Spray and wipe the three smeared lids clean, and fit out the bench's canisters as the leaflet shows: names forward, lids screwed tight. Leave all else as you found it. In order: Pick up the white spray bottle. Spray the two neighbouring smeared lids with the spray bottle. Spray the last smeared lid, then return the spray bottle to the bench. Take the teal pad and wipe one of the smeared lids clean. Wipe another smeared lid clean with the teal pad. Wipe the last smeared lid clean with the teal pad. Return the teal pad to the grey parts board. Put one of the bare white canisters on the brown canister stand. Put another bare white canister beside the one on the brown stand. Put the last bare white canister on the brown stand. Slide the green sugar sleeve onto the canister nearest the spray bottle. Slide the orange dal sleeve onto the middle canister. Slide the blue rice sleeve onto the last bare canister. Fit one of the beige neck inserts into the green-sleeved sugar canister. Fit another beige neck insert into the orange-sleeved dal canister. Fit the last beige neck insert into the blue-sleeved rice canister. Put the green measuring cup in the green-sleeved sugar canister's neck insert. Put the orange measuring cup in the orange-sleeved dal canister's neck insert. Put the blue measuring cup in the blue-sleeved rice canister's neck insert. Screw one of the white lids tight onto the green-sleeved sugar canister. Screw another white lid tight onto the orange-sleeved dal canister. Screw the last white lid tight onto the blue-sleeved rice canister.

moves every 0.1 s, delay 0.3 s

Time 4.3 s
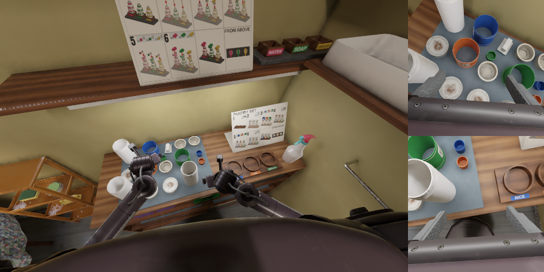C552 R516668312493591540599500516110e597613244 L432659329473585545581495558110e415619223 E493553

B509481443
B510479438
B511477432
B512475427
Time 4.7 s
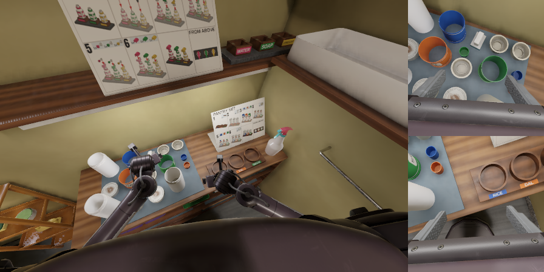C552 R516668312493591540599500516110e596613244 L432659329473585545581495558110e414619222 E493553

B512474424
B512473422
B512473420
B512472418
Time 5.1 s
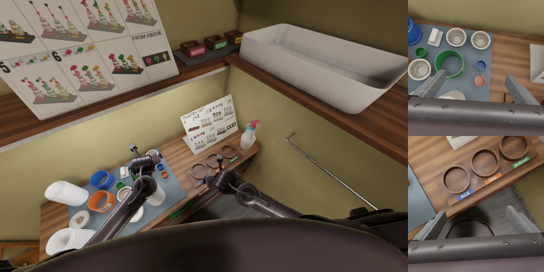C552 R516668312493591540599500516110e595613245 L432659328473585545581495558110e414619221 E493553

B513472418
B513472419
B513473420
B512473422
